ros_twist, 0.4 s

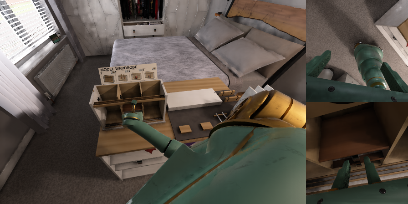R 521 -279 881, 61 -40 -68, -55 -84 -1, 30. L 390 269 1133, 0 0 -100, 0 -100 0, 110. Base. Head -43 46. Camera 94 -55 1482, 51 -47 -72, -68 -73 0

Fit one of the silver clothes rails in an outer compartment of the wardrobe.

right_twist: {linear: {x: -0.170, y: 0.049, z: 0.004}, angular: {x: 0.03, y: 0.03, z: 0.00}}
right_gripper: {position: 0.026}
left_twist: {linear: {x: 0.000, y: 0.000, z: 0.000}, angular: {x: 0.00, y: 0.00, z: 0.00}}
left_gripper: {position: 0.110}
cmd_vel: {linear: {x: 0.000, y: 0.000}, angular: {z: 0.000}}
head: {pan: 0.00, tilt: 0.00}
